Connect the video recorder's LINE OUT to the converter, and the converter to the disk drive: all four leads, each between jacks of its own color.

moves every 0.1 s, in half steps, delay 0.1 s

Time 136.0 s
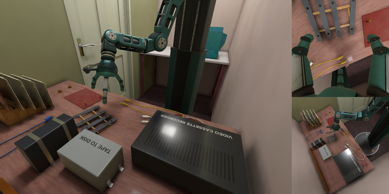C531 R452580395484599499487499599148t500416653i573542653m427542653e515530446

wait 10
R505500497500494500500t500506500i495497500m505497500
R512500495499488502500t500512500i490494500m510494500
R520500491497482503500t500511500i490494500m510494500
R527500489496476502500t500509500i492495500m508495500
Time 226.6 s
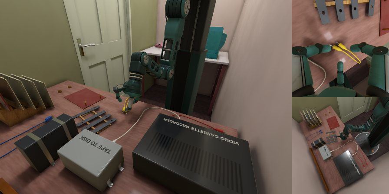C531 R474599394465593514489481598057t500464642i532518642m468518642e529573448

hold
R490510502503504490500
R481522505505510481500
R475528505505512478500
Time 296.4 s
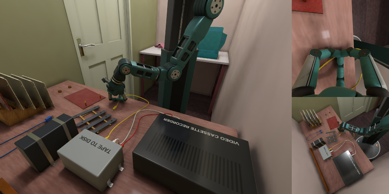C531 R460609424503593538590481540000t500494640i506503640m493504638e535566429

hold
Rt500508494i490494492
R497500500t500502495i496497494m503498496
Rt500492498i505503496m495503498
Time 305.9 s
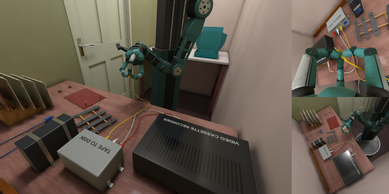C531 R488556390482557420492580559009t500490634i513507635m488507636e551573458

R601480469491490505500t500500501i488496491m512497491
R602492470492492504500i488496491m512497491
R603506473492492504500i488496491m512497491
R601518475493492505500t500499501i488496491m513497491
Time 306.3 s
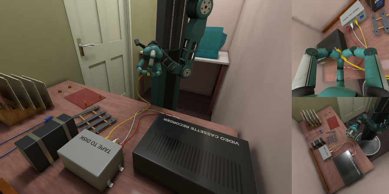C531 R511554383485551415485583553009t500490634i512507635m488507636e568575461

R599528478495492503500i488496490m513497490
R594542477496494505500i487496490m513497490
R587554473496496505500i488497491m513497490
R575566469499498504500i488497491m512497491
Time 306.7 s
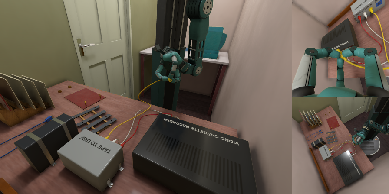C531 R532562378487548413480584550010t500489634i513507635m488507635e586572473

R558578465501500506500t500500501i488497491m513497491
R541586459502506507500i488497491m513497490
R528590453505514509500i488497491m513497490
R518588453510522510500i488497491m513497490
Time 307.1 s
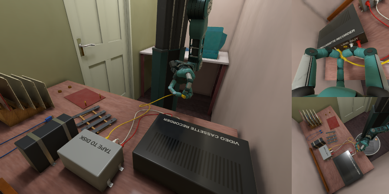C531 R541578370482549415478583552010t500489634i513507635m488507635e582571484

R510578459513530513500i488497491m513497491
R508562468516536516500i488497491m513497491
R508548478520542517500i488497491m513497490
R506538487521542515500t500499501i488497491m513497490
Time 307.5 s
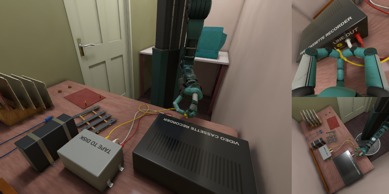C531 R543595362453554430485573567010t500489634i513507635m488507635e569573480

R502532491521538512500i488497491m513497490
R499520494515530510500i488497491m513497491
R500512497511520506500t500500501i488497491m513498491
R498506499506512502500i488497491m513498491
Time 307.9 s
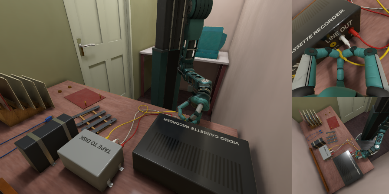C531 R543600361435557449496564577010t500488635i513507635m488507635e567575469

R498502499504508501500i488497491m513497491
Ri488497491m513498491
Ri488497491m513498491
Ri488497491m513498491
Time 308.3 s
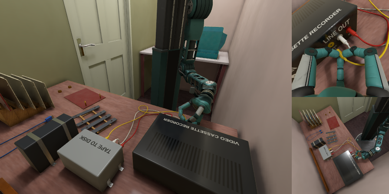C531 R543601361433558453498562578010t500488635i513507635m488507635e568575467

R500500500i488497491m513498491
Rt500500501i487497491m513498491
Ri487497491m513498491
Ri487497491m513498491
R500500497499498502500i487497491m513498491
R496500492499496502500i487497491m513498491
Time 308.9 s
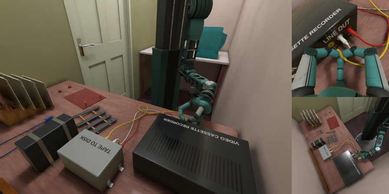C531 R543601361434557452498562578011t500488635i512507635m488507635e568575467

R493502489496494502500i487497491m513498491
R495502488496494502500i487497491m513498491
R496502492499496502500i487497491m513498491
R496502492i487497491m513498491
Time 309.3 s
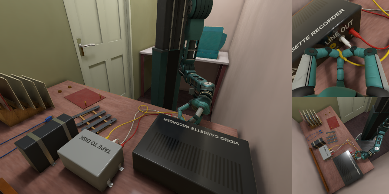C531 R542601358435556449494564577011t500488635i512507635m488507635e568575466

R498504493i487498491m513498491
R498504496t500507495i490494493m511494493
R498502496
R498498493t500506496
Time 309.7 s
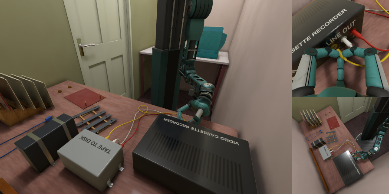C531 R541602357435555449494564577008t500491632i513507636m488507636e568575465

R499496492t500503499i489494493
R499496494497498500500m511494492
Rt500501501i488493492
Rt500501501
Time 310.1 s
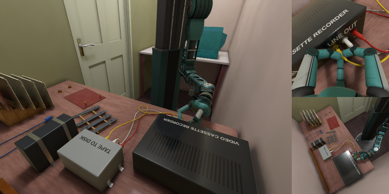C531 R541601356435555448493565576006t500494631i513507636m488507636e568575465

hold
Rm512493491
Rt500501500
hold
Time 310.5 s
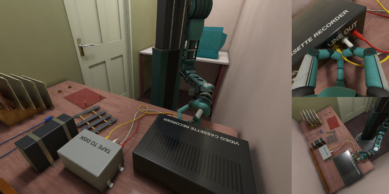C531 R541601356435555448493565576006t500494631i512507637m488507637e568575465

R500498497496498502500t500502500i487492490m513492490
R501494496491494505500t500503500
R501494493488492508500i486492490
R498496493485490509500m514492489
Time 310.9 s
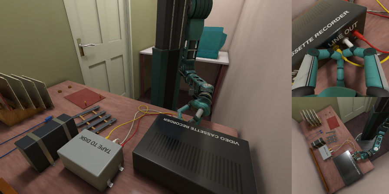C531 R541600356435551444490568573006t500495631i513507637m488507637e568575467

R498498493488490505500
R499496492496496502500i486492489
R498496490
R498498490501502498500
